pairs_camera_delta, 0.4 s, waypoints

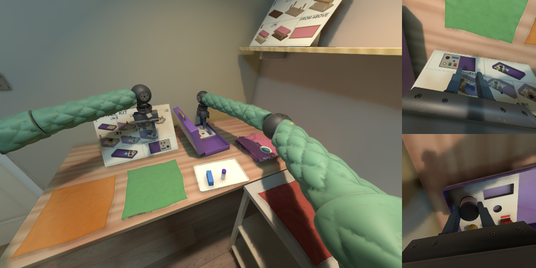R 14 -71 1013, 0 84 54, 42 49 -76, 39. L -272 -5 721, -1 84 55, -95 17 -27, 32. Base. Camera 540, 0 -84 -54

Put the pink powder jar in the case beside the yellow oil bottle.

R: position x=+0 y=+8 z=+6 grip=-10 | L: position x=+0 y=+0 z=+0 | base forward=+0 left=+0 turn_left=+0.0
